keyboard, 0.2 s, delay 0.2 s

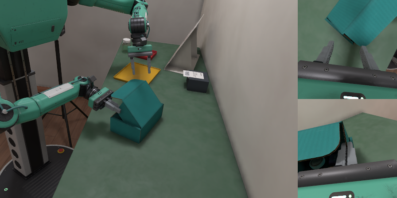R -59 606 834, 87 18 -47, -48 3 -88, 2. L 23 518 1035, 17 94 -31, -98 15 -8, 62. Base. Camera 731, 6 54 84, 99 -11 0

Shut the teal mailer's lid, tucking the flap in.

R> x2 L> a8 f3 s37 i9 e12 j8 z24
